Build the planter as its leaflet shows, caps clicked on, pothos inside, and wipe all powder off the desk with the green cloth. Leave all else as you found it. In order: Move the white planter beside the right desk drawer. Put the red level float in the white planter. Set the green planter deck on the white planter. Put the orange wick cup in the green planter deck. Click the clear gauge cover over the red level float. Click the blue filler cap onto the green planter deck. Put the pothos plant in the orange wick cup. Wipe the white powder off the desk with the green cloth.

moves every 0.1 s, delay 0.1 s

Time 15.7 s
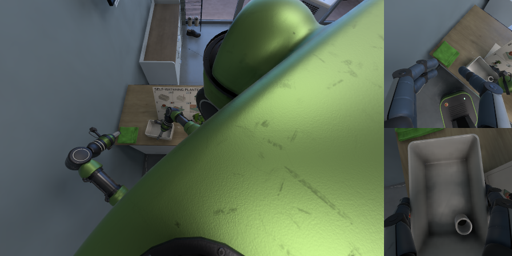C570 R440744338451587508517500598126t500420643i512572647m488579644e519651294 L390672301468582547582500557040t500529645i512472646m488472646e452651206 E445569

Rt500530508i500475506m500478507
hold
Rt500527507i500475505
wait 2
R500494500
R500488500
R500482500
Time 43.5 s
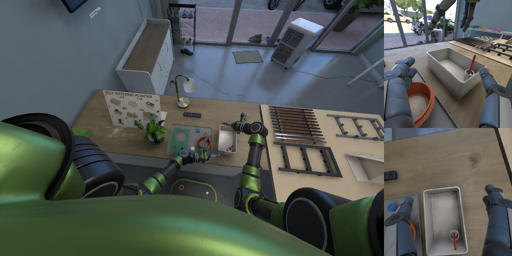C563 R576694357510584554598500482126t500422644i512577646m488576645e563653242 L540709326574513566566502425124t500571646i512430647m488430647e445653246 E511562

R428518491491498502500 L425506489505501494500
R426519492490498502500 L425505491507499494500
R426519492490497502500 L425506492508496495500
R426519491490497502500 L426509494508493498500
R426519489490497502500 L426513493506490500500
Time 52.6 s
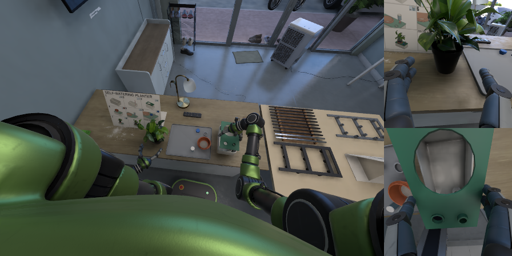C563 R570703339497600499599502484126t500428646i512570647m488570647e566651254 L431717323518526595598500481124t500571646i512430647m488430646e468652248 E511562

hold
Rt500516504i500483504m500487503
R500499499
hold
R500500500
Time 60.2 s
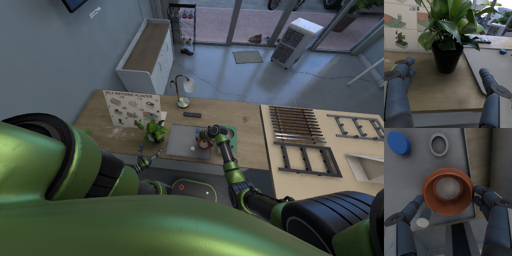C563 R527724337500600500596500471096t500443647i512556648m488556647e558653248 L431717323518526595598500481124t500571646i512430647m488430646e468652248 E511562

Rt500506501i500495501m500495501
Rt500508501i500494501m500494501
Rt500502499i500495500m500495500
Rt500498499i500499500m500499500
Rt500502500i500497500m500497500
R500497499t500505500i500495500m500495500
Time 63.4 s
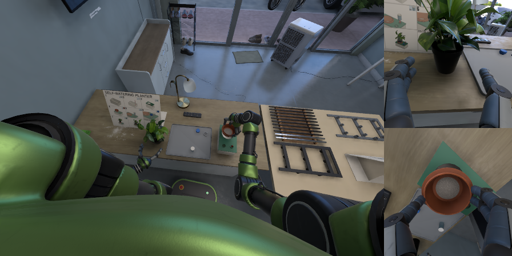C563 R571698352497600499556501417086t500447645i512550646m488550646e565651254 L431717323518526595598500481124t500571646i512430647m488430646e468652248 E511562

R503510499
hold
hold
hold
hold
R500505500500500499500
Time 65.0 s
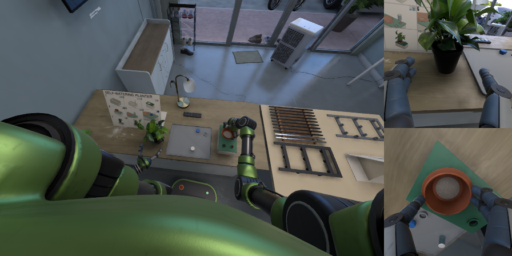C563 R572713353499600499554500416086t500447645i512550646m488550646e565651254 L431717323518526595598500481124t500571646i512430647m488430646e468652248 E511562

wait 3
R500501499
hold
hold
Rt500507500i500494500m500494500
Rt500503500i500498500m500498500
Rt500499500i500501500m500501500
Rt500498500i500502500m500502500
Rt500497500i500504500m500503500
Rt500496500i500505500m500504500
Rt500488500i500514500m500514500
Rt500487500i500513500m500515500
Rt500493500i500507500m500510500
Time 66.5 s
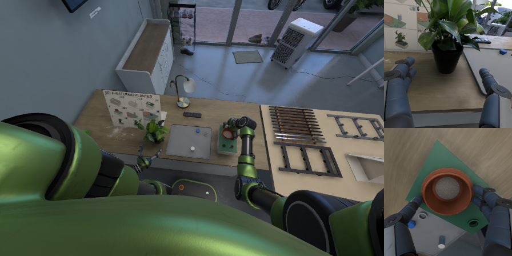C563 R572713353499600499554500416100t500440645i512558646m488557647e565651254 L431717323518526595598500481124t500571646i512430647m488430646e468652248 E511562

Rt500500501i500501500m500501500
R499498499t500503500i500499500
R499492499t500502500i500499500
R500487499i500499500
R500487499
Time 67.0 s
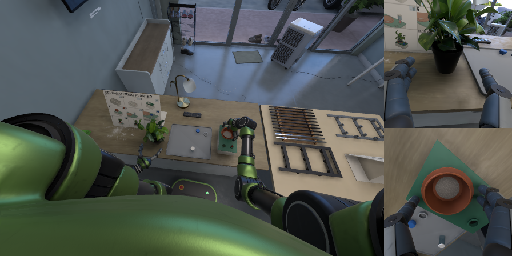C563 R572712353499600499554500416113t500435645i512564646m488565647e565651254 L431717323518526595598500481124t500571646i512430647m488430646e468652248 E511562

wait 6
R500499500
hold
hold
R500499499
hold
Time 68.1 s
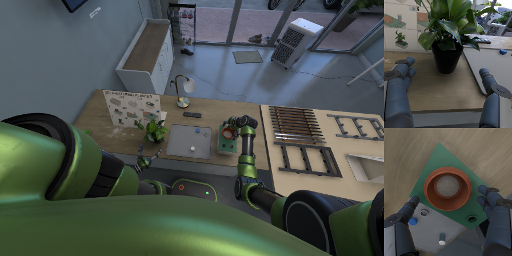C563 R572709353499600499554500416112t500435645i512564646m488565647e565651254 L431717323518526595598500481124t500571646i512430647m488430646e468652248 E511562

hold
R499489499501499500500t500509500i500491500m500491500
R496479498501498500500t500512500i500488500m500488500
R486474496504493498500t500512500i500488500m500488500
R474477492506487496500t500512500i500488500m500488500
R464486488509482495500t500512500i500488500m500488500
R460494486511479494500t500512500i500488500m500488500
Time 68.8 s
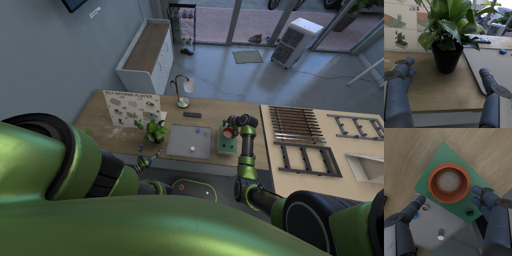C563 R569703352501600503559502419085t500449645i512550646m488551647e564652251 L431717323518526595598500481124t500571646i512430647m488430646e468652248 E511562

R458500485511478494500t500501500i500499500m500499500
R458503484512478494500t500505500i500496500m500496500
R459503482512478495500i500496500m500496500
R460503481512479495500t500505500i500495500
R460502480512479495500t500501500i500499500m500499500
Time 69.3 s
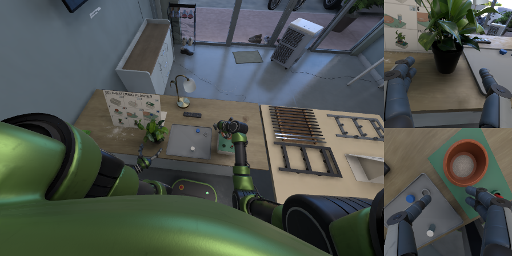C563 R553702347506598519580506440064t500460646i512540647m488540647e561654240 L431717323518526595598500481124t500571646i512430647m488430646e468652248 E511562

R460501479512479495500t500504500i500497500m500497500
R460502479512478496500t500502500i500498500
R459504478511477496500t500503500i500497500
R459508479510477497500t500499500i500499500
R460510481510477497500t500499500
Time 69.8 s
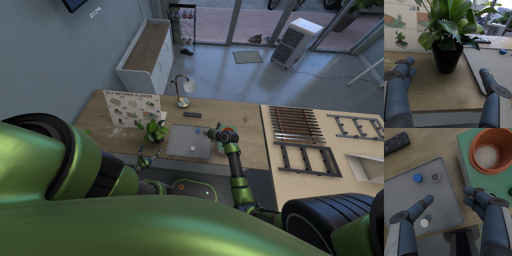C563 R537703340505593536594508467056t500464646i512536647m488537647e561654228 L431717323518526595598500481124t500571646i512430647m488430646e468652248 E511562

R461511482509477497500t500499500
R461510482509476497500
R461510481508476497500
R461510481509476497500
R461511480509476498500
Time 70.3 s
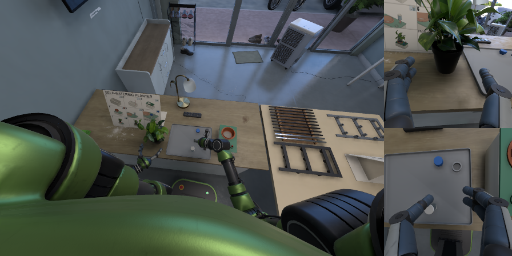C563 R521707333496588548600505499056t500463646i512536647m488536647e563653223 L431717323518526595598500481124t500571646i512430647m488430646e468652248 E511562

R462514479508477498500
R468518481507480499500
R476521485505485499500
R486521490503491500500
R493517495
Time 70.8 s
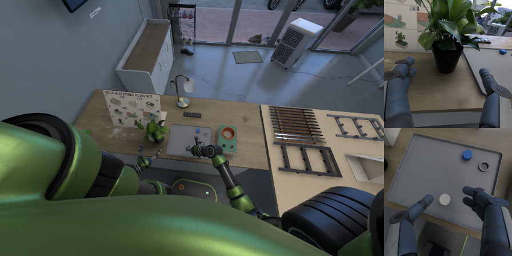C563 R507713326484583554596500528056t500463646i512536647m488536647e565653222 L431717323518526595598500481124t500571646i512430647m488430646e468652248 E511562

R497511498501498501500
hold
R500502499
hold
hold
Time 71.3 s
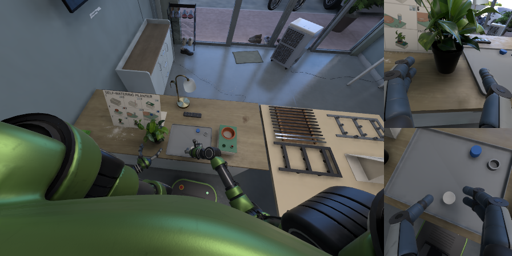C563 R505718325481582554595500532056t500463646i512536647m488536647e565653223 L431717323518526595598500481124t500571646i512430647m488430646e468652248 E511562

R501508499t500504500i500496500m500496500
R501517499t500505500i500495500m500495500
R501524500t500505500i500495500m500495500
R501527500i500498500m500498500
R500524500t500506499i500495499m500495499
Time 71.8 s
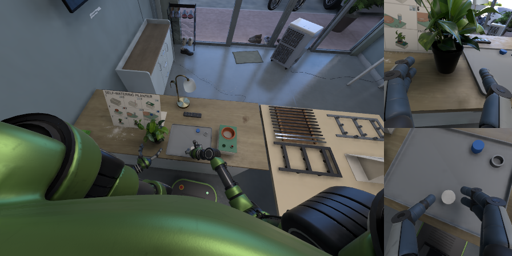C563 R506722325481582554595500532048t500467646i512532647m488532647e565653223 L431717323518526595598500481124t500571646i512430647m488430646e468652248 E511562

R500519500500500499500t500502500i500498500m500498500
Rt500499500i500499500m500499500
R500505499t500498500
Ri500501500
hold
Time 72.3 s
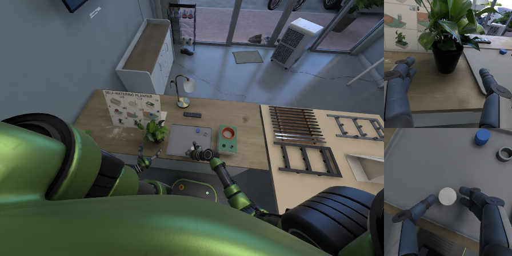C563 R506729325482582554595499532043t500469645i512529646m488530646e564653226 L431717323518526595598500481124t500571646i512430647m488430646e468652248 E511562

hold
Rt500504500i500496500m500496500
Rm500495500
Rt500504500i500495500
Rt500504500i500495500m500495500
Rt500504500i500495500m500495500
Rt500504500i500496500m500495500
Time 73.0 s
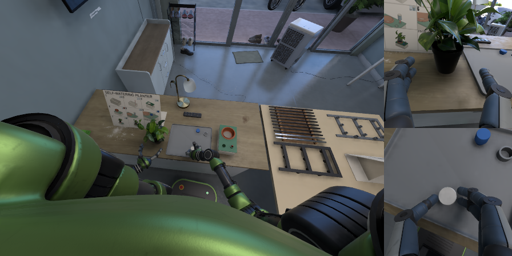C563 R506729325482582554595499532034t500474645i512525646m488524646e564653226 L431717323518526595598500481124t500571646i512430647m488430646e468652248 E511562

Rt500504500i500496500m500495500
Rt500504500i500496500m500495500
Rt500499500i500495500m500501500
Rt500503499i500498499m500498499
Rt500508497i500495498m500494498
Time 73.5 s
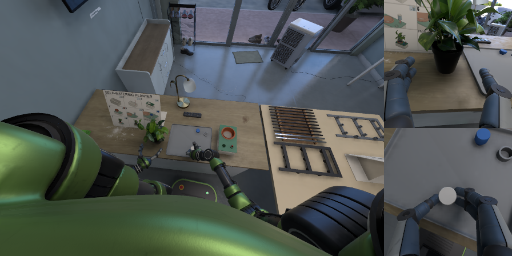C563 R506729325482582554595499532027t500476646i512520647m488520647e564653226 L431717323518526595598500481124t500571646i512430647m488430646e468652248 E511562

Rt500513496i500493497m500491497
R500498499t500509497i500494498m500493498
R500492499t500508498
R500484499
R500481499
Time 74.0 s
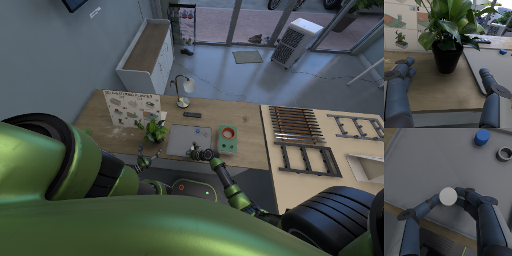C563 R506728325482582554595499532024t500479645i512520646m488519646e564653225 L431717323518526595598500481124t500571646i512430647m488430646e468652248 E511562

R500482500
hold
R500494500
hold
hold
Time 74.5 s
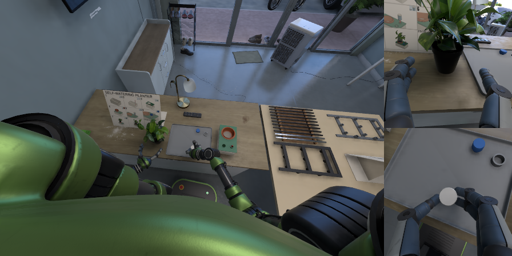C563 R505723325482582554595499532024t500479645i512520646m488519646e565653224 L431717323518526595598500481124t500571646i512430647m488430646e468652248 E511562

hold
R505491500
R511483500
R528477500500501500500
R545476500500502500500
R559476499499503500500
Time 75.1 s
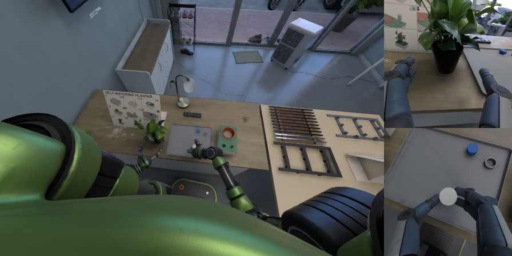C563 R510718325482582554595500532024t500479645i512520646m488519646e565653222 L431717323518526595598500481124t500571646i512430647m488430646e468652248 E511562

R565475498499504500500t500509498i500492498m500492498
R566474498499504500500t500510497i500491497m500491497
R566473499499505499500t500511496m500490497
R566474500499505499500
R567475500499506498500i500491497
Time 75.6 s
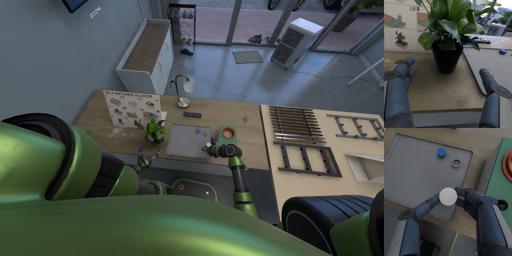C563 R532709325484583554596501528023t500479645i512520646m488519646e561652214 L431717323518526595598500481124t500571646i512430647m488430646e468652248 E511562

R567476501498506498500
R568476502498506498500
R568477500497506499500
R566481498497506499500
R555491495497505499500
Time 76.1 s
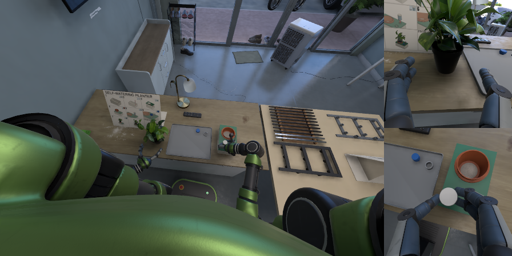C563 R561699325489584553598500520023t500479645i512520646m488519646e555652218 L431717323518526595598500481124t500571646i512430647m488430646e468652248 E511562

R542501495498504499500
R525510495499503499500
R513512498t500509497i500492497m500492497
Rt500507498i500493498m500493498
hold
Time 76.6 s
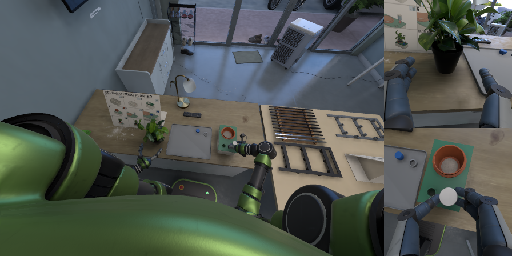C563 R575700324492585552599500516023t500479645i512520646m488519646e554653223 L431717323518526595598500481124t500571646i512430647m488430646e468652248 E511562

R500501499t500507498
hold
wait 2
R500506500t500509497i500492497m500491497
R500512501499500499500t500515495i500487496m500487496
R500518501t500516494i500486495m500486495
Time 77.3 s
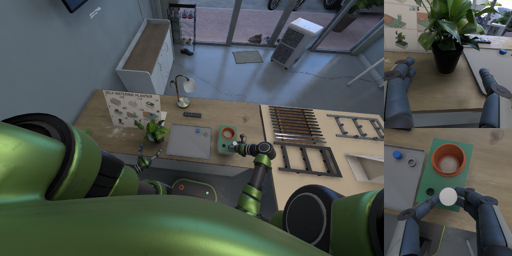C563 R575701324492585552599499516024t500479645i512520646m488519646e555653223 L431717323518526595598500481124t500571646i512430647m488430646e468652248 E511562

R500519501t500517494m500486495
R500518500m500486495
R500515499
R500512499
R500510499
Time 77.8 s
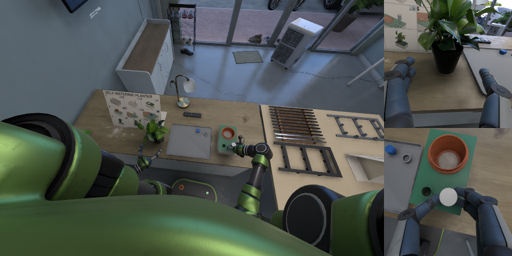C563 R575708325493586551599499516022t500480645i512519646m488519646e555653223 L431717323518526595598500481124t500571646i512430647m488430646e468652248 E511562

R500509499
R500509499
R500511499t500519493i500484495m500484494
R500512499t500521491i500482494m500482493
R500512499t500524489i500480492m500480492
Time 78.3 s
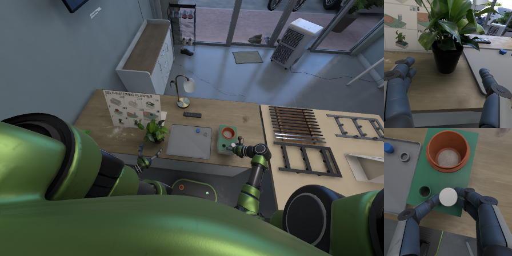C563 R575711325493585552599498516022t500480644i512519646m488518646e556653224 L431717323518526595598500481124t500571646i512430647m488430646e468652249 E511562

Ri500481493m500481493
R500506499
R500501498
R500497499
R500494499
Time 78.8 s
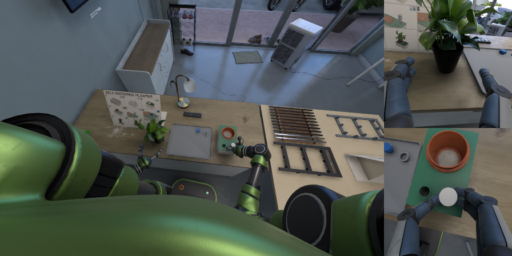C563 R575711325493585552599498516021t500480644i512519646m488518646e556653224 L431718323518526595598500481124t500571646i512430647m488430646e469652249 E511562

R500493499
hold
hold
hold
R500499499
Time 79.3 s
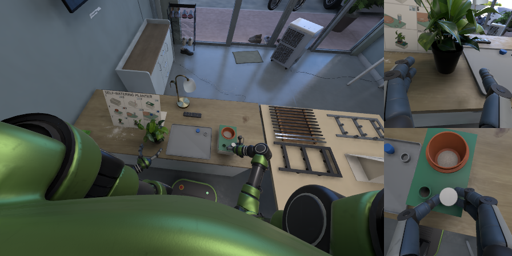C563 R575709325493586551599499516022t500480644i512519646m488518646e555653223 L431717323518526595598500481124t500571646i512430647m488430646e468652248 E511562

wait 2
R500503499t500512496i500490497m500490497
R500506499t500499500i500499500m500499500
R500506499t500499500i500501500m500501500
Rt500498500i500503500m500503500
Rt500498500i500504500m500504500
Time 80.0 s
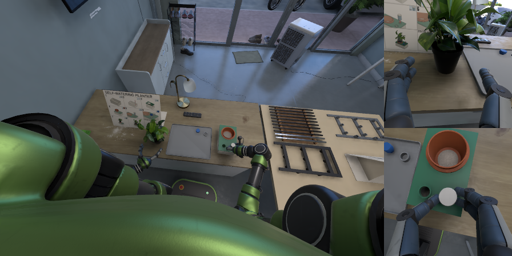C563 R575710325493586551599499516025t500478644i512520646m488519646e555653224 L431717323518526595598500481124t500571646i512430647m488430646e468652248 E511562

Rt500492500i500509500m500510500
Rt500490501i500509500m500509500
Rt500494501m500507500
hold
R499496499t500495500i500506500m500506500
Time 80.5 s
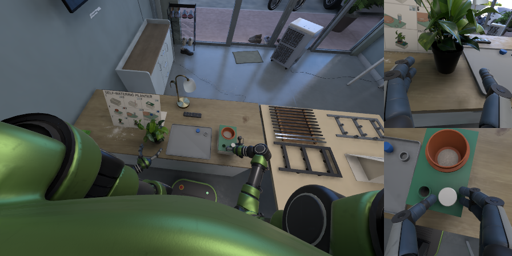C563 R575711325493586551599499516044t500468645i512530646m488529646e555653223 L431717323518526595598500481124t500571646i512430647m488430646e468652248 E511562

R499486500t500495500m500506500
R496475504499501501500
R487469516495504501500t500498500
R475471530491508502500
R460484541488511502500
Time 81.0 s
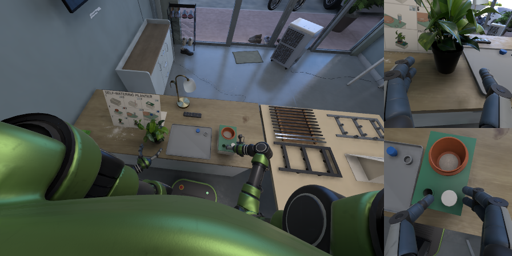C563 R574705326493586550599499514055t500464645i512535646m488536646e556653224 L431717323518526595598500481124t500571646i512430647m488430646e468652248 E511562

R449496546487513503500
R441505545487513503500
R437509544487513504500
R436512542487514503500
R437516542486515503500
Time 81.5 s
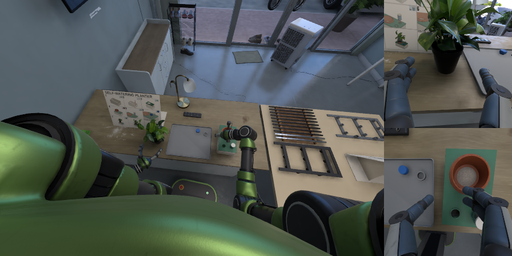C563 R555703342498594535600503498055t500463645i512535646m488536646e561654237 L431717323518526595598500481124t500571646i512430647m488430646e468652248 E511562

R439519542485517503500
R439521542483518503500
R438521540483518502500
R439520535483517502500
R448522526486514501500
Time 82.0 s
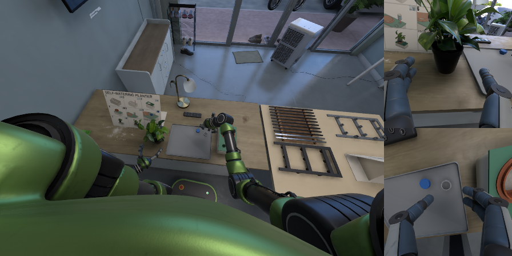C563 R531710358500599514597503475055t500463645i512535646m488536646e558650261 L431717323518526595598500481124t500571646i512430647m488430646e468652248 E511562

R461522517490511501500
R477521508
R490517503
hold
hold
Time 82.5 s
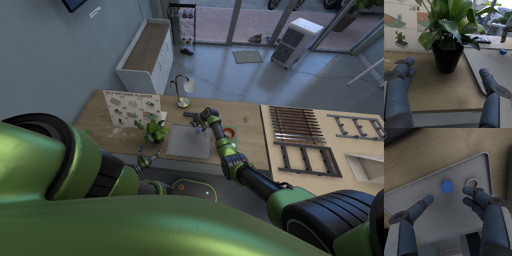C563 R516719365500600500592500461055t500463645i512535646m488536646e551642276 L431717323518526595598500481124t500571646i512430647m488430646e469652248 E511562

hold
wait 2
R500500499
Rt500501500i500499500m500498500
R500505499t500502500m500499500
R500512499500501500500t500509498i500493499m500493499
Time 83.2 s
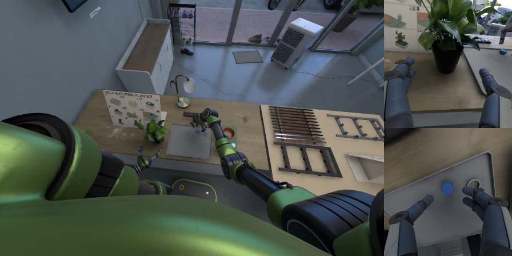C563 R516720366500600500592500461055t500463645i512535646m488536646e551642277 L431717323518526595598500481124t500571646i512430647m488430646e468652248 E511562

R501520499t500504500i500496500m500496500
R501524500t500508499i500493499m500493499
R501522500t500499501i500500501m500500501
R500517500
R501511499
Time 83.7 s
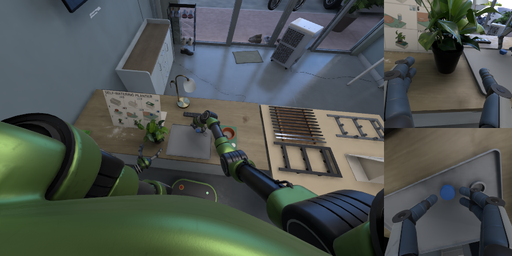C563 R516727366500600500592500460041t500471645i512529646m488529646e550640280 L431717323518526595598500481124t500571646i512430647m488430646e468652248 E511562

hold
hold
R500500499
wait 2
Rt500505500i500494500m500495500
hold
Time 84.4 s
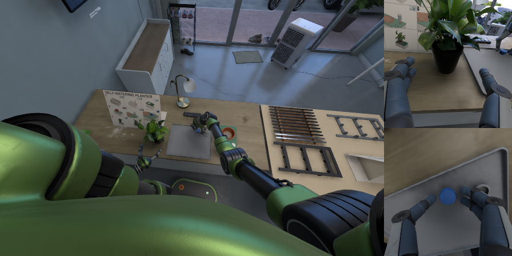C563 R516730366500600500592500460046t500468645i512531647m488531647e550639282 L431717323518526595598500481124t500571646i512430647m488430646e468652248 E511562

Rt500505500i500494500m500494500
Rt500505500i500494500m500494500
Rt500505500i500494500m500494500
Rt500505500i500494500m500494500
Rt500505500i500494500m500494500
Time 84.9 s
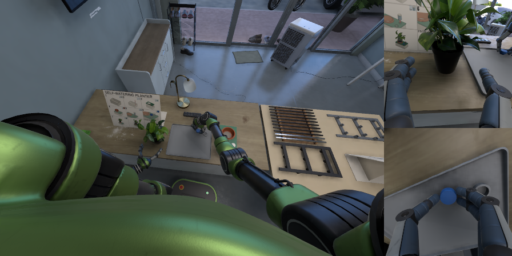C563 R516730366500600500592500460031t500475645i512523647m488524647e550639282 L431717323518526595598500481124t500571646i512430647m488430646e468652248 E511562

Rt500501500i500498500m500499500
Rt500507498i500494498m500495498
Rt500513495i500489496m500490496
R501497499t500517493i500487495m500487495
R501489499t500516494m500488496
R501483499i500486495m500487496
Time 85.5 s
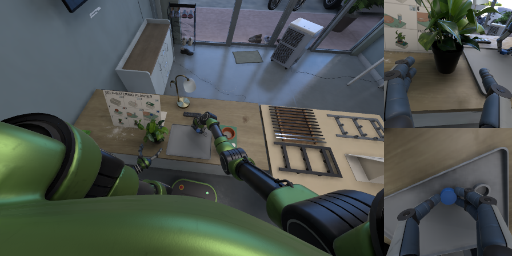C563 R516730366500600500592500460024t500479645i512520647m488520646e550639281 L431717323518526595598500481124t500571646i512430647m488430646e468652248 E511562

R500481499
R500484499
R500489499
hold
hold
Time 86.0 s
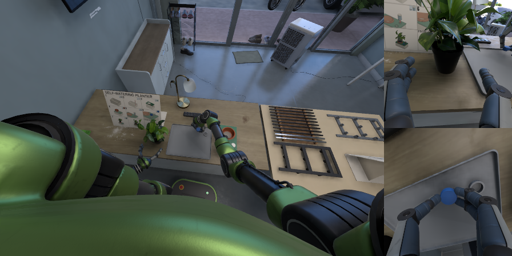C563 R516725366500600500592500460024t500479645i512520647m488520647e550641279 L431717323518526595598500481124t500571646i512430647m488430646e468652248 E511562

hold
hold
R505491497499502500500t500518493i500484494m500485495
R510483493499504501500t500524489i500479491m500480492
R524479483497511502500t500525489i500478491
R536480472496517502500m500479492
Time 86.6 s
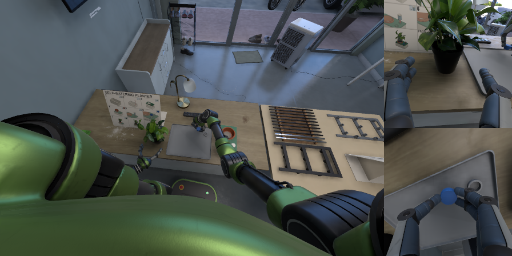C563 R517722365500600499591500459023t500479644i512520647m488520646e551642277 L431717323518526595598500481124t500571646i512430647m488430646e468652248 E511562

R546480464495522502500
R550480459495524502500
R552479457497525501500
R552479456498526499500
R552478455500526497500
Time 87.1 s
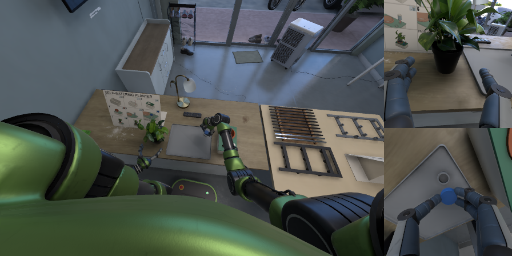C563 R533714353496600495577500436023t500480644i512520647m488520646e558650259 L431717323518526595598500481124t500571646i512430647m488430646e468652248 E511562

R552477455501526496500
R550477454502525496500
R547478455503525496500
R539487460503521497500
R530496468502517497500
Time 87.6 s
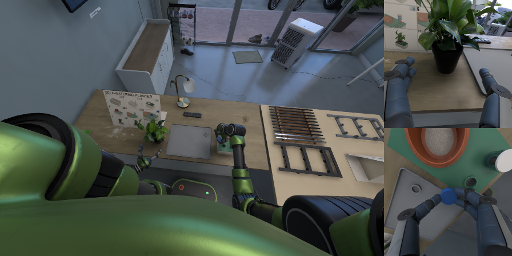C563 R551706338498600497553499415023t500480644i512520647m488520646e561654236 L431717323518526595598500481124t500571646i512430647m488430646e468652248 E511562

R518506479501511498500
R510510489
R504509495
hold
R500502499
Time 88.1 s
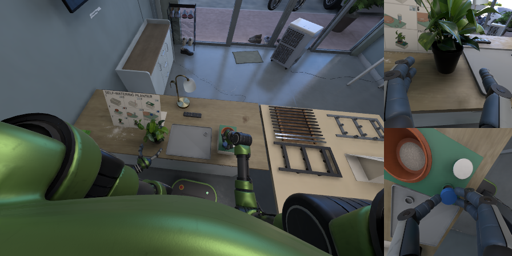C563 R561706328500600500536500407023t500480644i512520647m488520646e560654226 L431717323518526595598500481124t500571646i512430647m488430646e468652248 E511562

hold
hold
hold
R499504500
R499507500
R499510500
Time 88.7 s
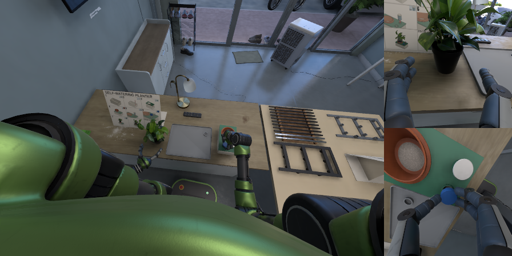C563 R561707328500600500536500407023t500480644i512520647m488520646e560653225 L431717323518526595598500481124t500571646i512430647m488430646e468652248 E511562

R500509500
R499507500
hold
R499502499
R500501498
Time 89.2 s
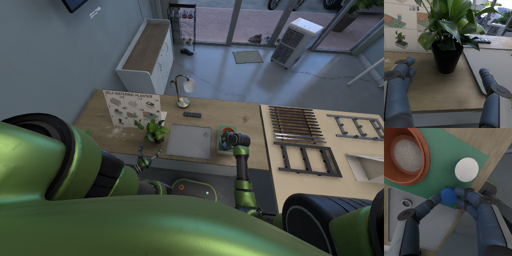C563 R561710328500600500536500407023t500480644i512520647m488520646e560653226 L431717323518526595598500481124t500571646i512430647m488430646e468652248 E511562

R501501498
R502501499
R501503500
R500505500
R500508499
